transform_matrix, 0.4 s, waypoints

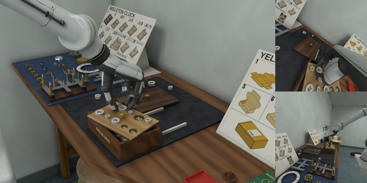R 538 -25 99, 0 1 -100, 100 0 0, 30, tips 21 41 177, 34 92 178, 9 93 178, -14 59 84, -30 58 77. Base. Camera 178 -754 555, 44 78 -45, 87 -49 1
matrix: -0.004 1.000 -0.003 0.538 1.000 0.004 0.006 -0.025 0.006 -0.003 -1.000 0.099; gripper: 0.030; thumb: 0.021 0.041 0.177; index: 0.034 0.092 0.178; middle: 0.009 0.093 0.178; ring: -0.014 0.059 0.084; little: -0.030 0.058 0.077
base: 0.000 0.000 0.000

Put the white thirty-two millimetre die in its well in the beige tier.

matrix: -0.004 1.000 -0.002 0.565 1.000 0.004 0.005 0.000 0.005 -0.002 -1.000 0.122; gripper: 0.038; thumb: 0.022 0.037 0.177; index: 0.034 0.096 0.178; middle: 0.009 0.095 0.178; ring: -0.014 0.056 0.090; little: -0.030 0.055 0.084
